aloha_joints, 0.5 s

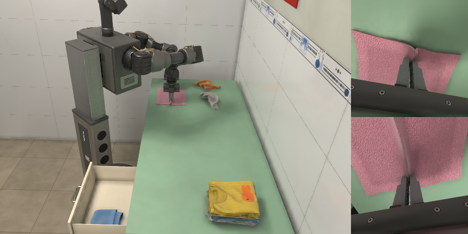R joints 86 8 -117 95 -63 -7 -49, 470 -79 808, 0 0 -100, 72 -69 0, 5. L joints 80 -3 -107 49 -71 3 10, 602 55 810, 1 0 -100, 72 -70 1, 4. Torso joints 758. Base. Camera -857 -1407 1838, 61 59 -53, 71 -71 3
[1.397, -0.049, -1.865, 0.859, -1.234, 0.048, 0.169, 0.04, 1.499, 0.138, -2.038, 1.662, -1.101, -0.115, -0.862, 0.04, 0.758, 0.000, 0.000, 0.000]

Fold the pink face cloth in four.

[1.523, -0.013, -1.873, 1.029, -1.236, 0.098, 0.299, 0.01, 1.621, 0.166, -2.000, 1.782, -1.186, -0.067, -0.777, 0.04, 0.758, 0.000, 0.000, 0.000]
